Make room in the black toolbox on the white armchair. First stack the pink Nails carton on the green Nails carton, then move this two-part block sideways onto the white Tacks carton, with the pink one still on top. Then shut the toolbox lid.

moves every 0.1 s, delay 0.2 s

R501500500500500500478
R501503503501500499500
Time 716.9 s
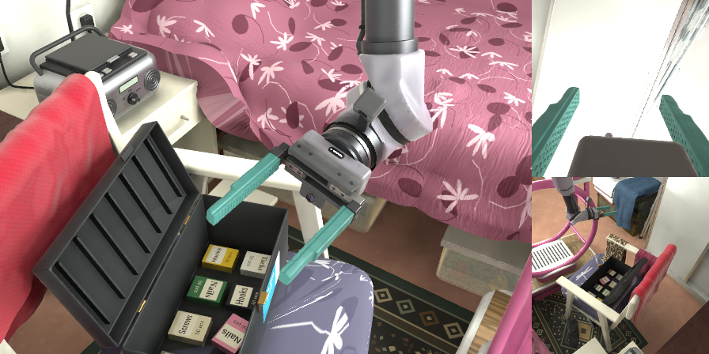C541 R495595331435509425575523438080e536497406

R500508507503500497500
R497516512507500494500
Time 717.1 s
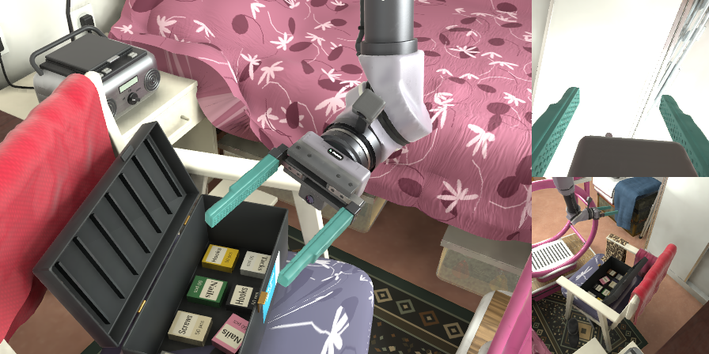C541 R495595330435509425575523438080e536497406

R494526517511500490500
R492537522515500486500
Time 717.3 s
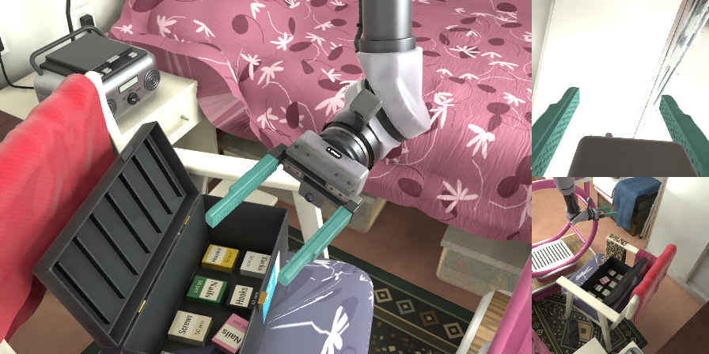C541 R495597332435514425576523439077e535496405

R490546528519501482500
R488552533522501479500
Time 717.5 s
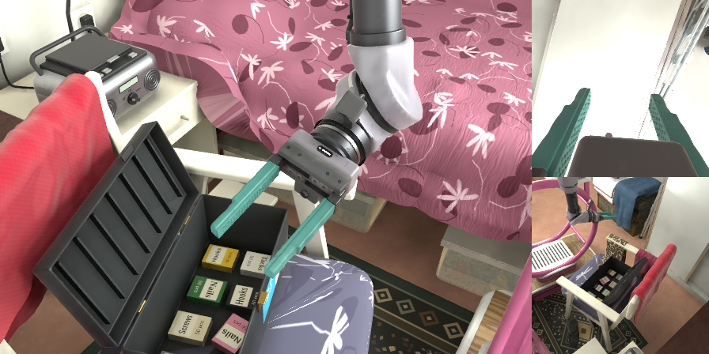C541 R493604337437526427578521441058e530493402

R488554536524501477500e450490453
R488555537524502477500
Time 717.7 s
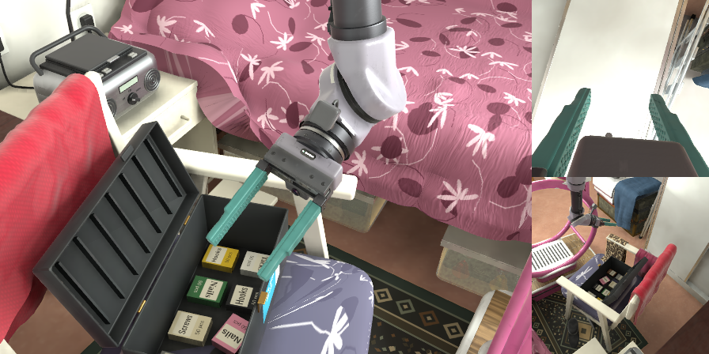C541 R491614343442546432581518444058e522490396

R489555538525502477500
R491554537525501478500
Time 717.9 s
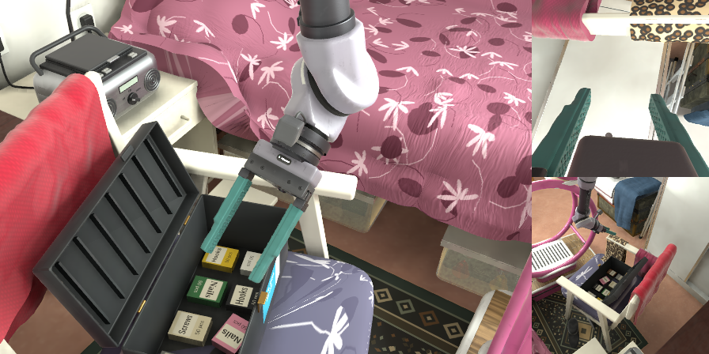C541 R488626352452566442583513446058e511489387

R491552536524502479500
R492551535522502481500e462531447
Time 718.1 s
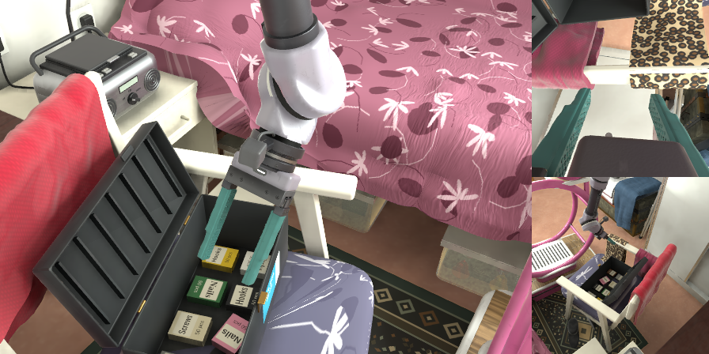C541 R486638360464582456584509447058e500490376

R493551533521502482500e468539451
R495550530520502484500e473546453
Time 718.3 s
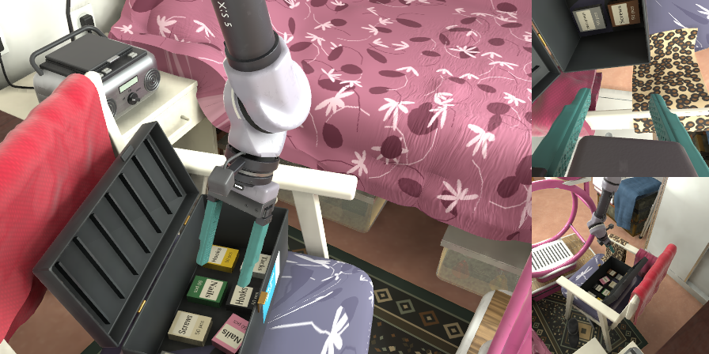C541 R484649368477593471585504447058e490496364

R495550527518501485500e478552454
R497549523516501487500
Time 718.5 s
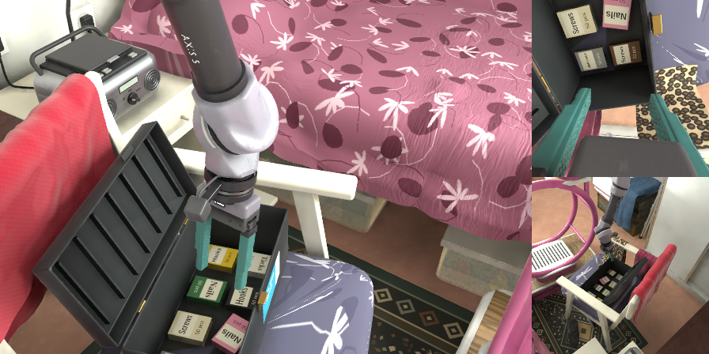C541 R482660375490598485584501446058e483505354

R498549519514501490500
R500549514510501493500
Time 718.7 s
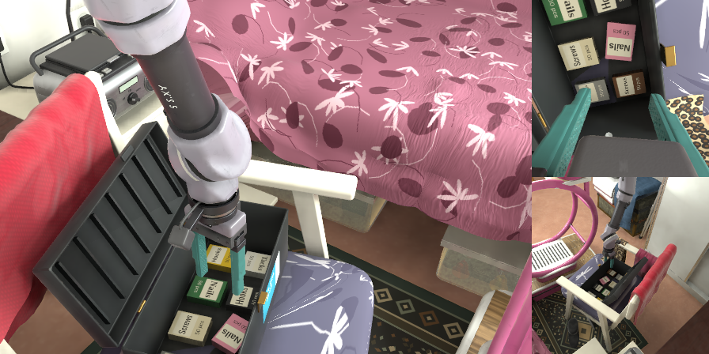C541 R481671380501600497584498446058e478516345

R501549508506500496500
R503546504503500498500
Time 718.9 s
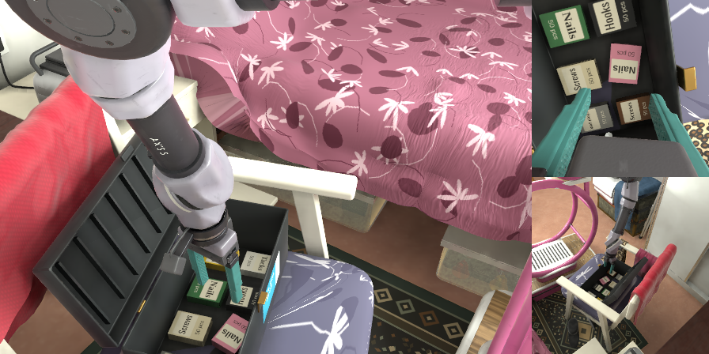C541 R480681384508600506583497445058e476529337

R504543501
R503535500
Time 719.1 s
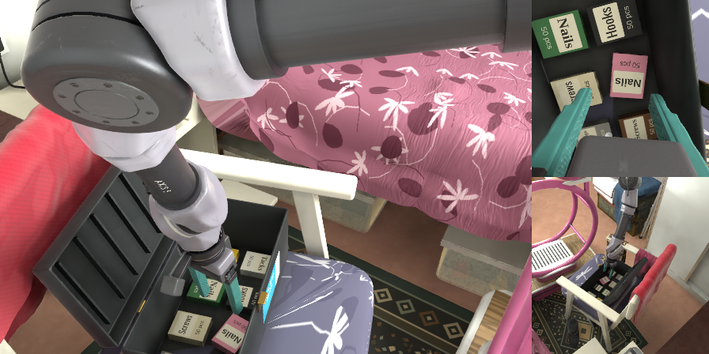C541 R480692386510599509583497445058e477542332

R502523500
R501512500
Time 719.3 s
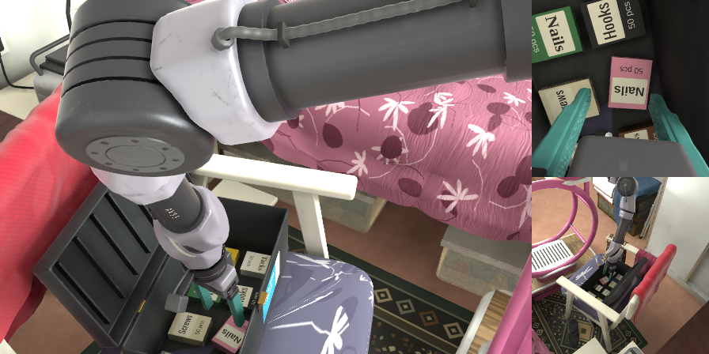C541 R481701385511599510583496444058e479552331

R501504500
hold
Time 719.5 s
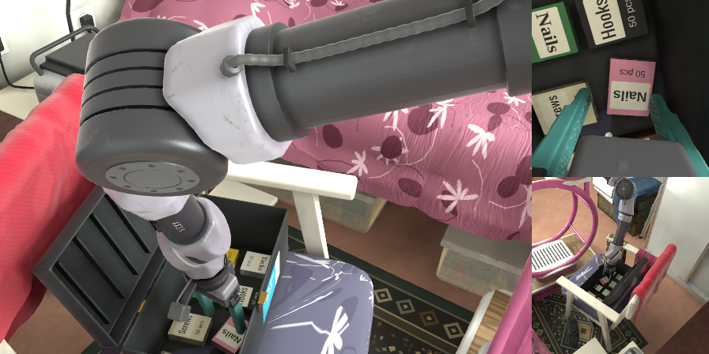C541 R481704385511599510583496444058e481558331

hold
hold
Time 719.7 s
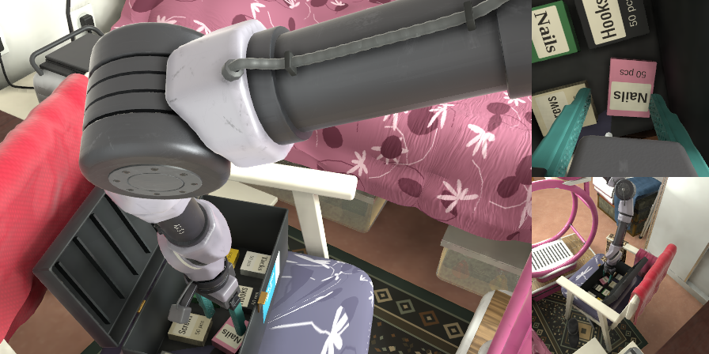C541 R481705385511599510583497444058e481558331

hold
hold
R501501501
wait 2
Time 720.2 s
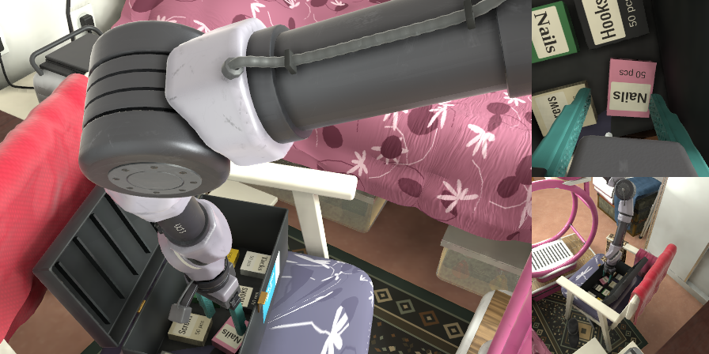C541 R481705386511599510583497444058e481558332

R501501499
R503504496
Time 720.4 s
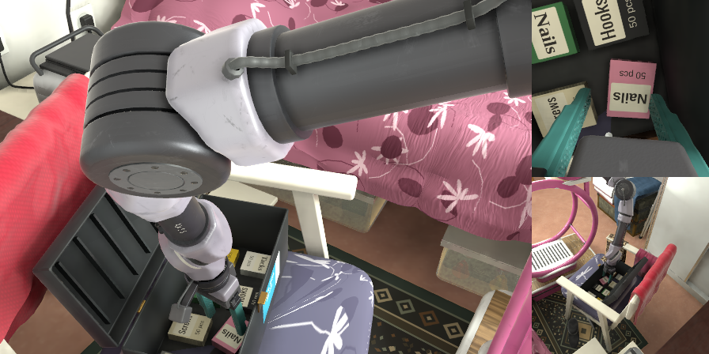C541 R481705386511599510583497444058e481558332

R506508493
R506513494500499499500
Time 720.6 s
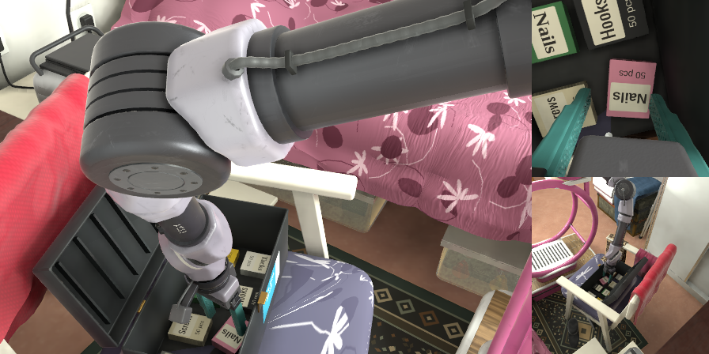C541 R481705385511599510583497444058e481559332

R504516496
R502515497500500500500
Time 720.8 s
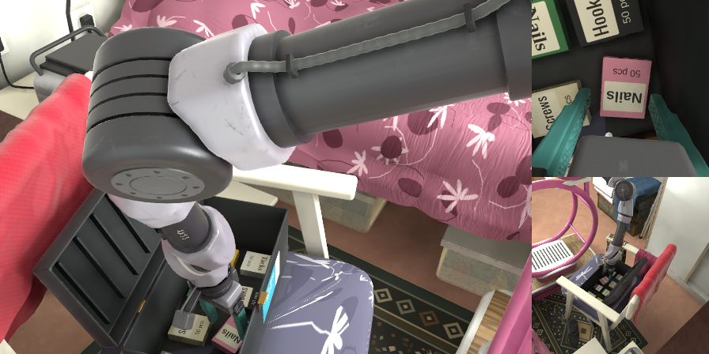C541 R483707384511599510583497445058e482559331

R501512499500500501491
R500507500
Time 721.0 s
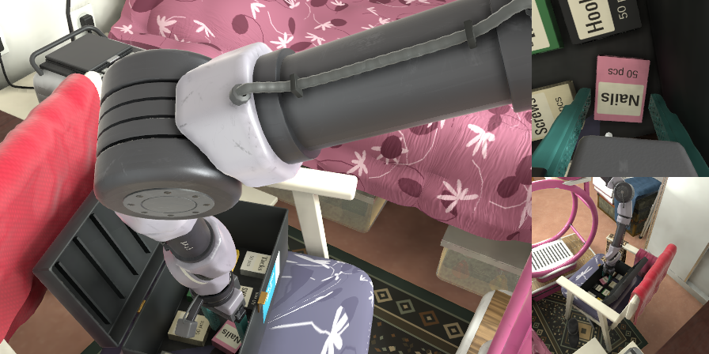C541 R483711383512599510583496445058e483563330

R500503501
R500502501
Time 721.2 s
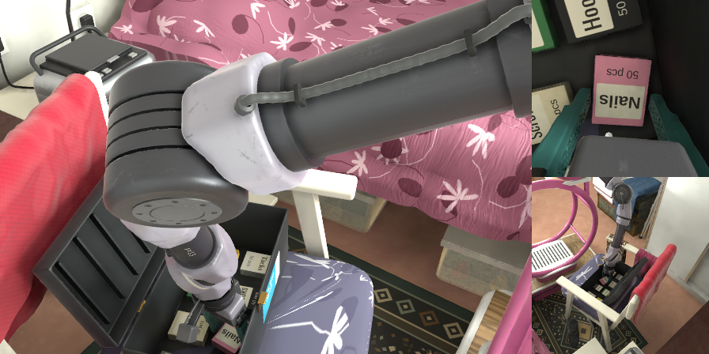C541 R483713383511599510584496445058e484566330

hold
hold
R501501500
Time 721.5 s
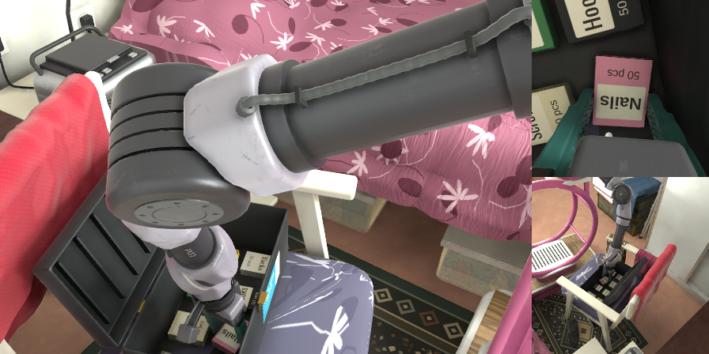C541 R483713383511599510584496445051e484566331

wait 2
R500495500
R500488501
R499482502500499500500
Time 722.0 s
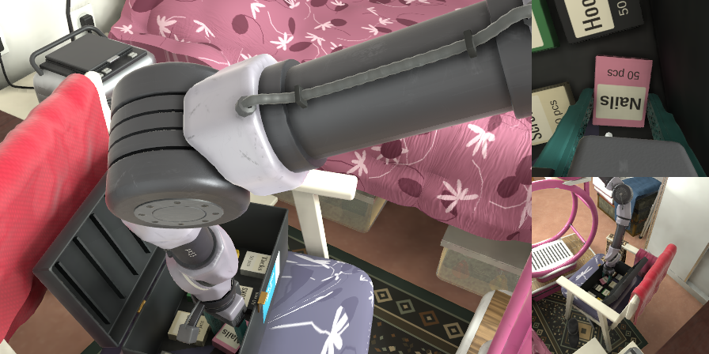C541 R483713383511599510584496445051e484566331

R498481503499495500500
R496483508498483500500
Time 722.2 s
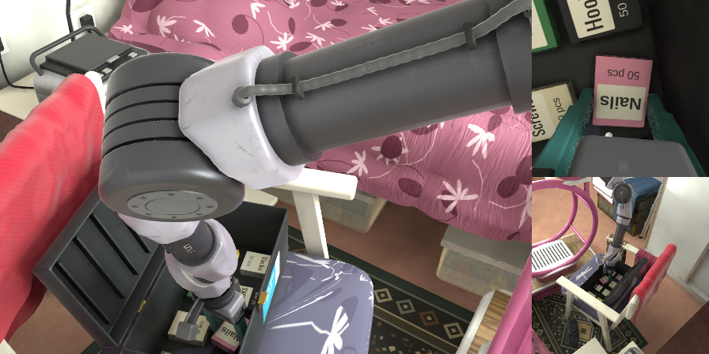C541 R483711383511599510584497445051e483563331

R495486514497472500500
R493491517497464501500
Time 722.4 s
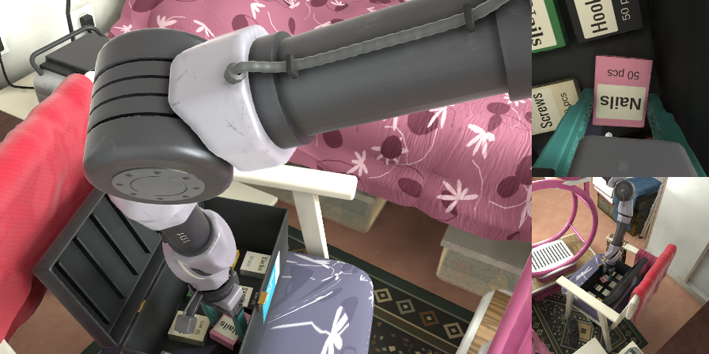C541 R483707383510599510585496448051e481559332

R492496520497458501500
R492498521497456501500
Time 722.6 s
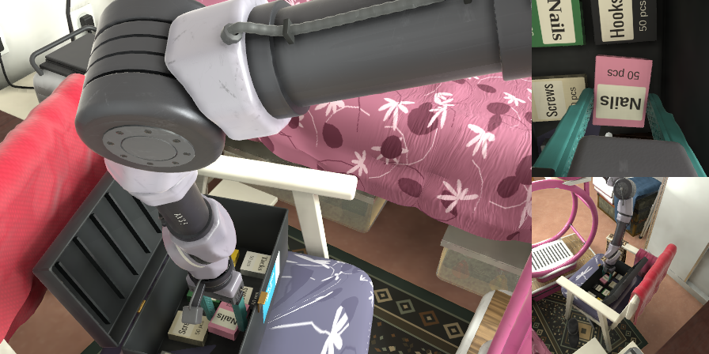C541 R481703387508599510594495467051e481554338

R492499521498456501500
R492500521499455502500
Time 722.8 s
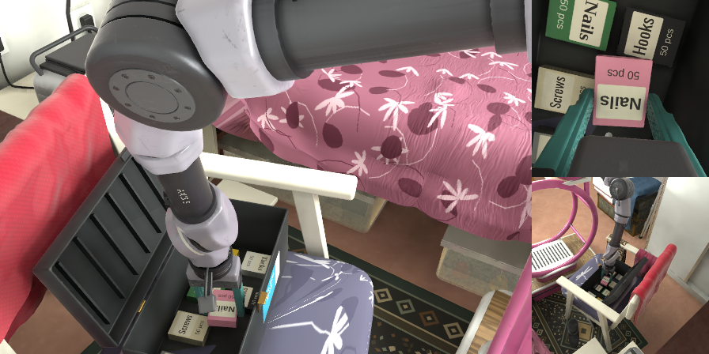C541 R480702391504599510600496498051e483550348

R492501520500455502500
R492501522501456502500
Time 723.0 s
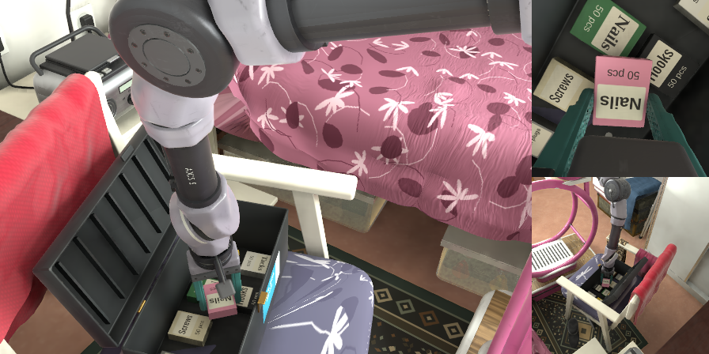C541 R478702395501600509595497531051e487548357

R492503520502457502500
R493506518503462502500
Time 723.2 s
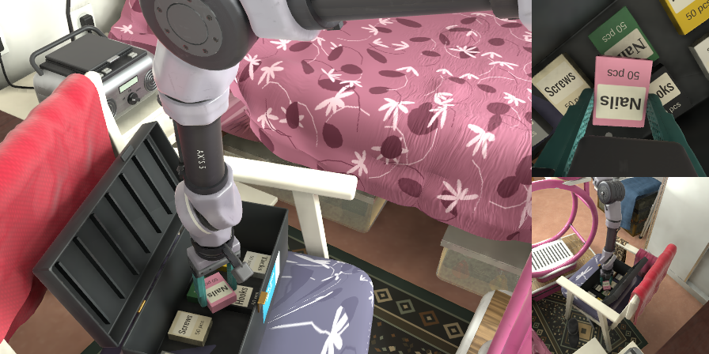C541 R476702400496600508579498561051e492547367

R494508514502470502500
R496509509501482501500
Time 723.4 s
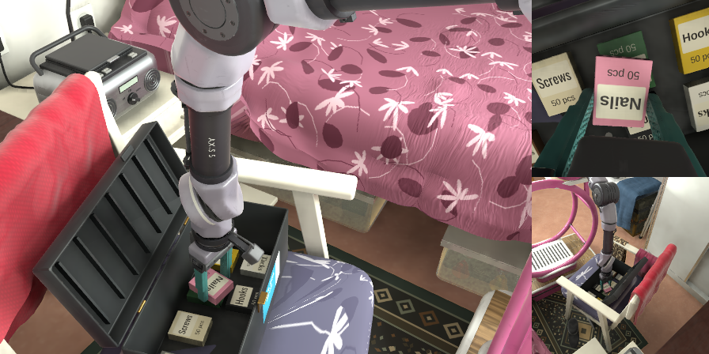C541 R474703405492599508555498584051e497548374

R498509504501493501500
R500506501
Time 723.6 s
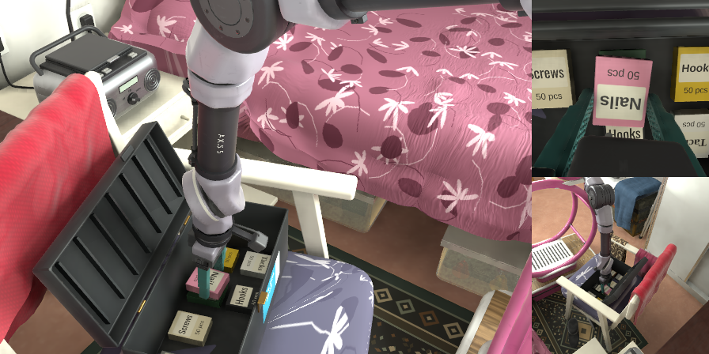C541 R473704408489599507533496594051e501551377

R501503500
R501501500500500500500
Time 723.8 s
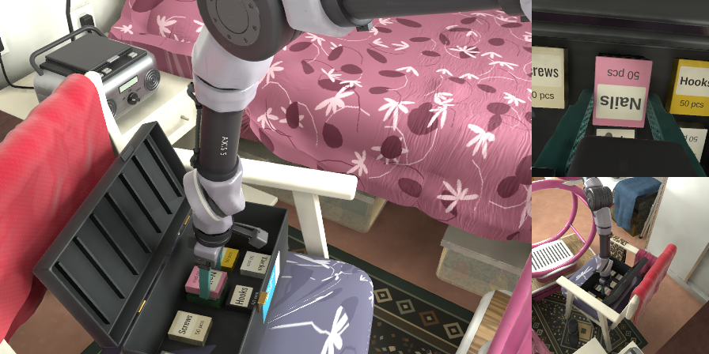C541 R472706409488599507527496596051e502553378

R501500500
hold
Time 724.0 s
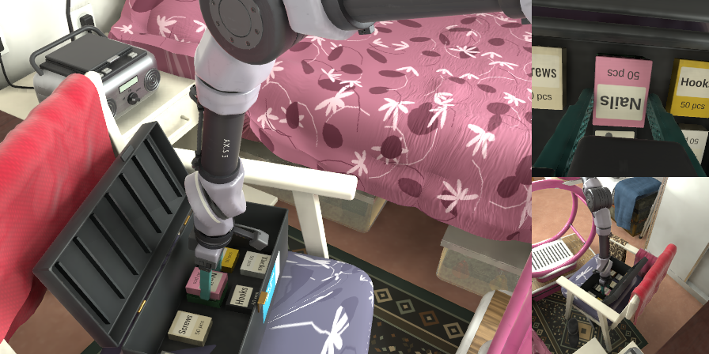C541 R472707409488599508527496596051e502554378

R500501500
R500504500
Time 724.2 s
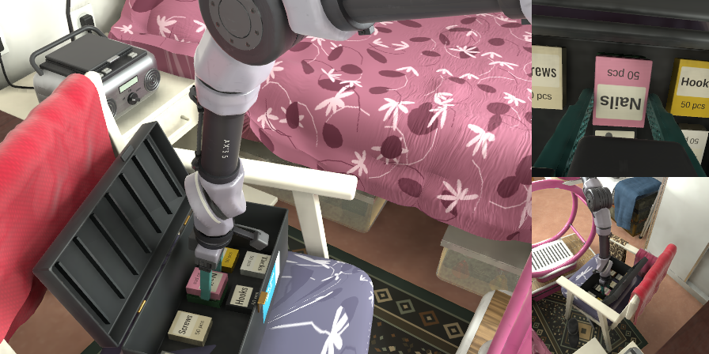C541 R472707409488599508527496596051e502554378

R500506500499499500509
hold
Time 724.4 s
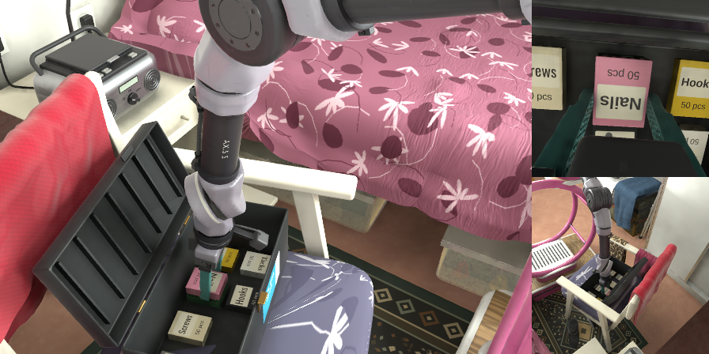C541 R472707409488599508527496596051e502554378

R500501500500500501500
hold
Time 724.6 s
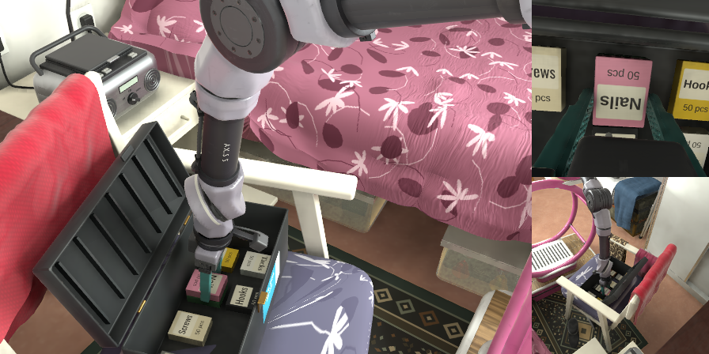C541 R472709409488599507526496597051e502556377

hold
hold
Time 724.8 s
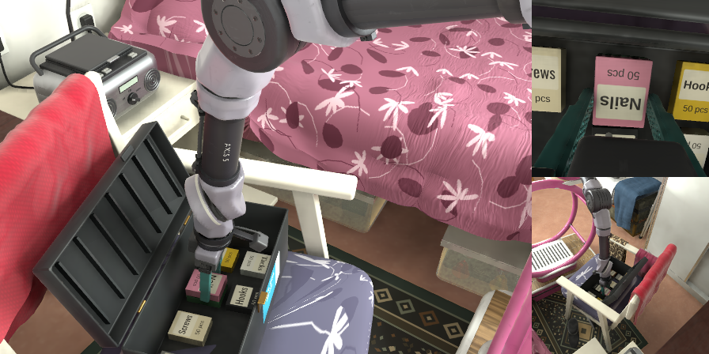C541 R472709409488599507526496596051e503556377

hold
hold
